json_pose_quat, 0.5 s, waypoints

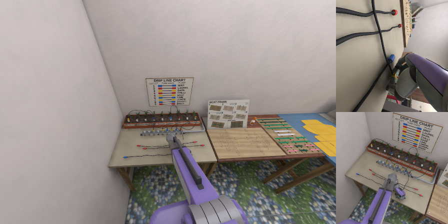R 440 -100 0, -64 4 -77, -7 -100 1, 0, tips 16 38 102, 20 60 102, 7 34 82, -8 30 75, -17 31 66. Base. Camera 38 152 893, 74 -17 -64, -23 -97 0
{"arm": {"position": [0.440, -0.100, 0.000], "rotation": [0.008, -0.940, 0.037, 0.340], "gripper": 0.000, "thumb": [0.016, 0.038, 0.102], "index": [0.020, 0.060, 0.102], "middle": [0.007, 0.034, 0.082], "ring": [-0.008, 0.030, 0.075], "little": [-0.017, 0.031, 0.066]}, "base": [0.000, 0.000, 0.000]}

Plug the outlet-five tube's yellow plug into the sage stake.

{"arm": {"position": [0.440, -0.100, -0.003], "rotation": [0.010, -0.939, 0.033, 0.341], "thumb": [0.021, 0.059, 0.089], "index": [0.023, 0.042, 0.090], "middle": [0.007, 0.032, 0.075], "ring": [-0.008, 0.028, 0.067], "little": [-0.015, 0.030, 0.060]}}
